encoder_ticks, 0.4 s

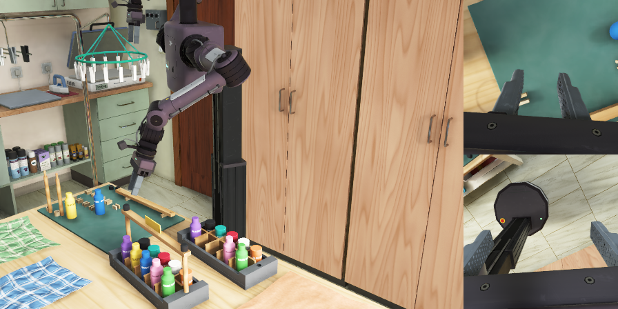R joints 46 142 13 140 -82 74 133, 223 -283 566, 12 6 -99, 2 -100 -6, 110. L joints 56 93 -91 120 -37 -24 -72, 386 388 149, 37 1 -93, 3 -100 0, 37. Torso joints 924. Base. Camera 636 1920 827, -35 -87 -34, -93 37 0
2571,3665,2191,3639,1119,2884,3560,110,2680,3104,1017,3416,1633,1780,1225,37,924,0,0,2048

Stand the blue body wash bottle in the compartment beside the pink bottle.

2571,3665,2191,3639,1119,2885,3560,110,2683,3020,1040,3384,1645,1813,1077,37,924,0,0,2048
